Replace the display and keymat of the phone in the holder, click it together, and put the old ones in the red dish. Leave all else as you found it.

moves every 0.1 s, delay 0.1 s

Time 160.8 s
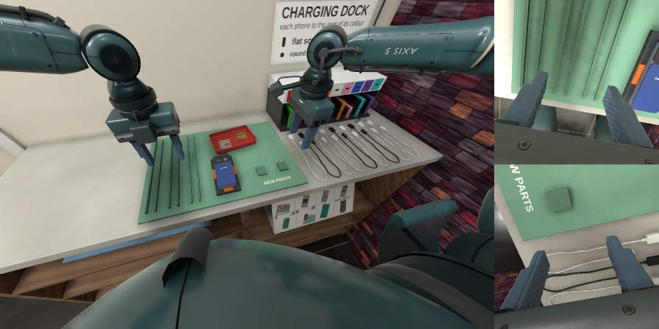C548 R538579342499600500472500596060e605517306 L453575319500600500596500528059e400502269 E485547

hold
hold
hold
hold
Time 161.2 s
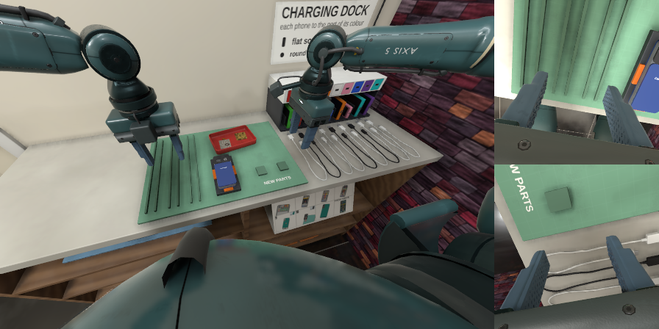C548 R538579342499600500472500596060e605517306 L453575319500600500596500528059e400502269 E485547

done
